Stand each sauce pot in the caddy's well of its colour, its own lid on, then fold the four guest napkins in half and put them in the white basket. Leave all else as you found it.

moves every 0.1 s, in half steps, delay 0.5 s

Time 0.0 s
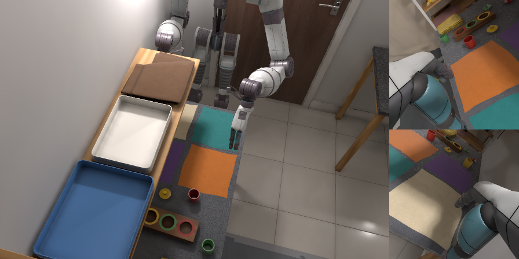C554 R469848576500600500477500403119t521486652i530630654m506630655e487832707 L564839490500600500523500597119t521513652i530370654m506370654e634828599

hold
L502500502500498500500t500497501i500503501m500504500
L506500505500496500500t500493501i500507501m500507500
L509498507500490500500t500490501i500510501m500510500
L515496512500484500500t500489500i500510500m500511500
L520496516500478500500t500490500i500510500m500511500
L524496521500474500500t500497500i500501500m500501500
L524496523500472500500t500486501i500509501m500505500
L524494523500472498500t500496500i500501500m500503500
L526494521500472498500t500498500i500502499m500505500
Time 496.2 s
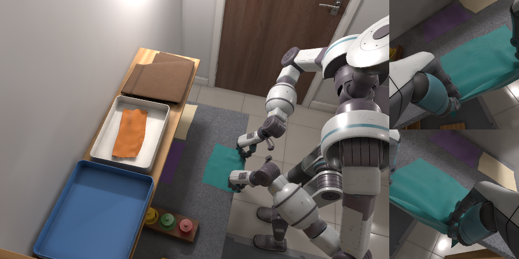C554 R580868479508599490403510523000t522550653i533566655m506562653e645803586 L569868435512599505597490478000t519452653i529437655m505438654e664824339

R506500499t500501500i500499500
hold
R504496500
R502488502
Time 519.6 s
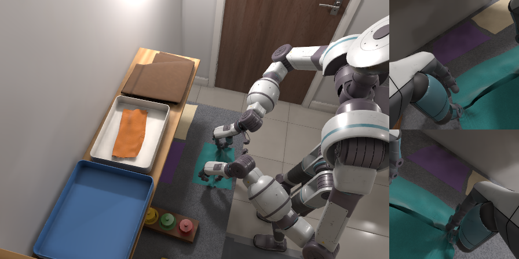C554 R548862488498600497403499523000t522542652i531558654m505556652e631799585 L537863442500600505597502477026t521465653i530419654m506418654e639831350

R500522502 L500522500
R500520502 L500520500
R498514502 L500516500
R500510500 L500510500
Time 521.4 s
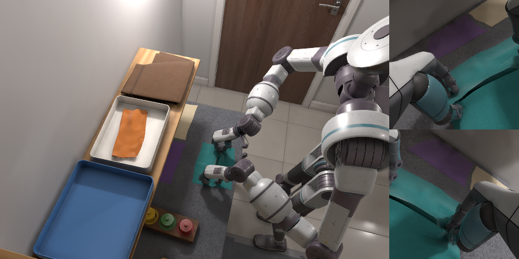C554 R547871488498600497403499523000t521544651i529560654m506559653e632801584 L538871442500600506597502477028t521466653i530417655m506418654e642832350

Rt500489499i500503500m500511499 Lt500520498i500489500m500482499
Rt501490499i500495501m499499500 Lt500516498m499489499
Rt501491500m499493502 Lm499493500
Rt500499501i500499501m499500502 Lt500495502i500506501m499503502
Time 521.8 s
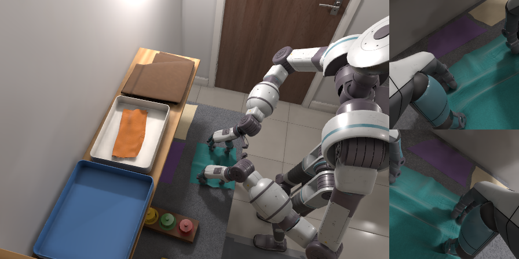C554 R547871488498600497403499523055t521520653i530598655m506594654e632801584 L538872442500600506597501477066t522486653i530403654m506397653e642832350

Rt500511501i500496501m500501501 Lt500477503i500513500m500510502
Rt500521499i500492500m500498500 Lt501465502i500519499m500514501
Rt501526497i500488498m500495499 Lt502465499i500517498m500514500
Ri500491498m500494499 Lt501475498i500512498m500511499
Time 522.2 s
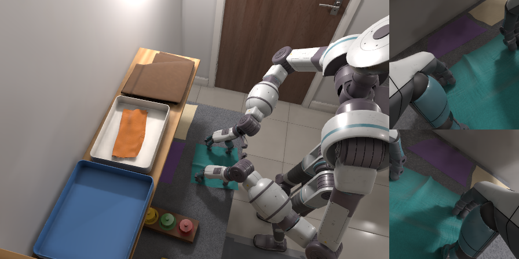C554 R547871488499600497403499523072t521513652i530603654m506607653e631801584 L538872442500600506597501477099t522505651i530391654m506380653e642832350

Rt501508499i500495499m500493499 Lt500487498i500507499m500510499
Rt500499501m500494500 Lt499498499i500505500m500510500
Rt499496502i500500501m500496501 Lt499502500m500508500
Rt499495502i500501501 Lt499503501i500501501m500505501
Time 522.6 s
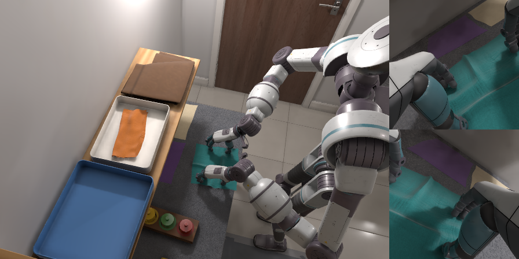C554 R548871488498600497403499523058t522523653i530597655m506605654e632801584 L538871442501600506597501477067t522486654i530406654m506391654e642832350

Rm500498501 Lt499503501m500504501
Li500500501m500503501
Rt499496501m500498500 Lt500503500m500503500
Rm500498500 Lm500503500
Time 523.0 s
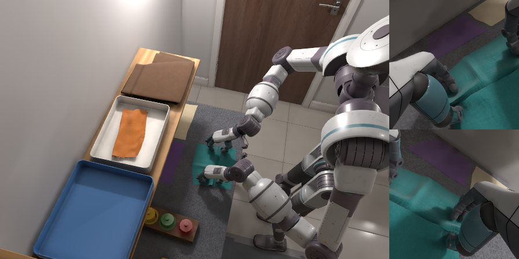C554 R547871488498600497403498523038t522536651i530590653m506599653e632801584 L538872442500600506597501477039t522469652i530417653m506402653e642832350

Rt499496501 Li500501500m500503500
Lt500502501
hold
Lt499503501i500499500
Lt499503500
R502504500t500495501 L502504498i501500500
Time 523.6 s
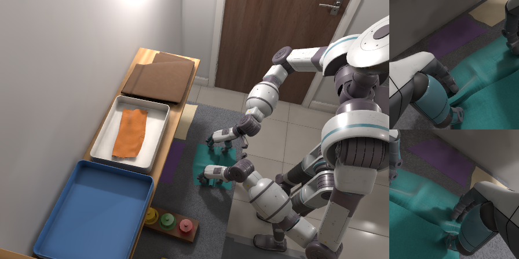C554 R547871488498600497403498523040t522534652i530591654m506597654e632801584 L538872442500600506597502477040t522472652i529417654m506406654e642832350

Li500501500
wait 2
L500502500
R502502500
hold
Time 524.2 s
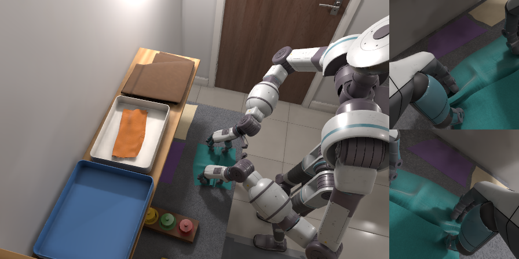C554 R547871488498600497403499523040t522533653i530591654m506597654e632801584 L538871442500600506597501477040t521473653i530417654m506408654e642832350

hold
Li500499500
Rt499493500i500504500m500502500 Lt500507501i500491501m500495500
Rt499485500i500510500m500506500 Lt500517501i500478501m500487501
Rt499481500i500513500m500508500 Lt500522500i500472500m500482500
Rt500483500i500510500m500507500 Lt500520500i500479500m500482500
Rt500487500 Li500489499m500485499
Rt500492500 Lt500504500m500489500
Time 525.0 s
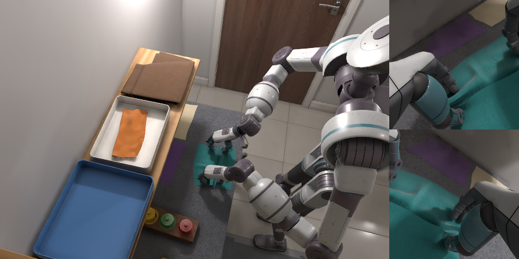C554 R547871488498600497403499523042t522531653i530591654m506596654e632801584 L538871442500600506597501477041t521474653i530418654m506408654e642832350

Rt500498500
Rt500502500m500502500 Lt500499500m500501500
Rt500504500 Lt500498500i500502500m500501500
Lt500494500i500504500m500502500
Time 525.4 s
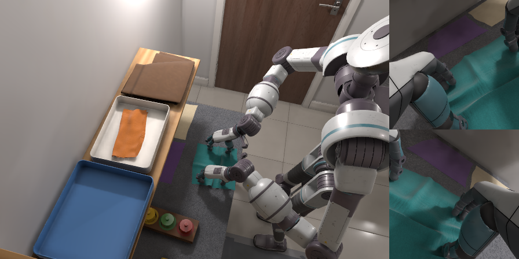C554 R547871488498600497403499523069t521514653i530603654m506603654e632801584 L538871442500600506597501477083t521494653i530390655m506392654e642832350

Rt500503500 Lt500491501i500506501m500503501
R500502500
Rt500502500m500499500 Lt500496500i500503500m500503500
Lt500500499i500500499
Lt500501500
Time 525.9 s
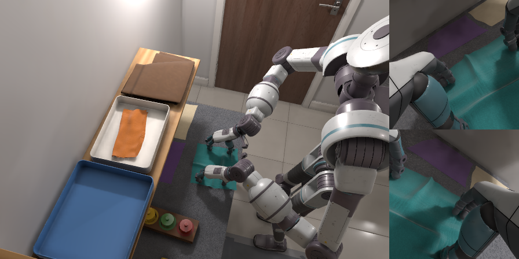C554 R547871488498600497403499523076t521509653i530605654m506606654e632801584 L538872442500600506597501477092t521498653i530388654m506383654e642832350

Lt501500500i501500500m500502500
R500504500 Lt500499500i500501500m500502500
R500504500500502500500t501502501m500499501 L500504498
R502504502500506500500 L500504496t500500499
R502506502500508500500 L500504496500498500500m500502500
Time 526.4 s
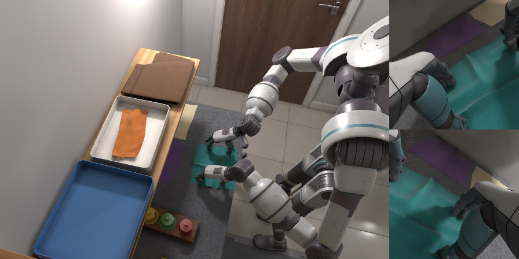C554 R547871488498600497403499523074t521510653i530605654m506606654e632801584 L538871442500600506597501477081t521491653i530393654m506386654e642832350

R502506504500508500500 L498504496i500501500
R502506504500508500500t501501500e498502498 L498504496500498500500t500499500m500502500
R502506504500508500500 L499504494m499502500
L498504496500498500500i500501500m499502500
Rt500501499
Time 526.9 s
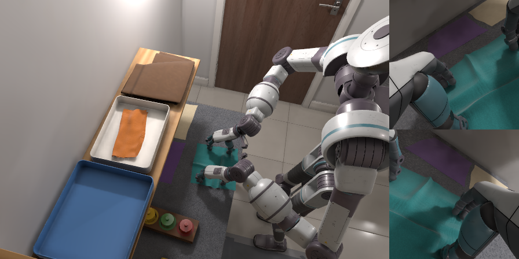C554 R547871488498600497403499525074t521511654i530605654m506605655e632801583 L538872442500600506597501477080t522491653i530394654m506388654e642832350

R500506502500502500500m499500500 Li500501500
hold
hold
Rm499501500
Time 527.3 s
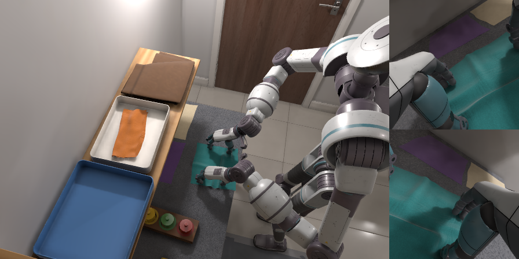C554 R548871489498600497405499530073t521511654i530605654m506605655e632802583 L538872441500600506598501478079t523491653i530394654m506389654e643831350

hold
R500502500 L500500500
R500498500 L500496500
R500488500500498500500t500500501 L500486500t499498500i500501500m500501500
R498476500t500499500 L500474500
R500476498500498500500t500499500m501500500 L500476502t500503500i500495500
R500490498 Lt500508500i500491500m500496500
